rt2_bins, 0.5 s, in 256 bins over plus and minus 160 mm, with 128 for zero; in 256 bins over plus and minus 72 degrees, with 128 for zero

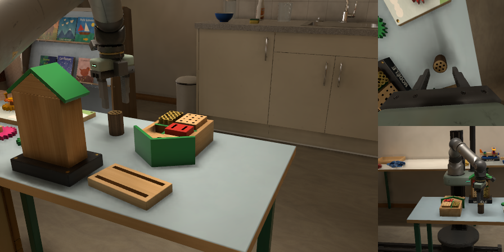R 684 228 96, 0 0 -100, 96 -27 0, 57. Camera -61 -354 376, 84 41 -36, 43 -90 0

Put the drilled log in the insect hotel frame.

0 127 131 117 128 128 127 123
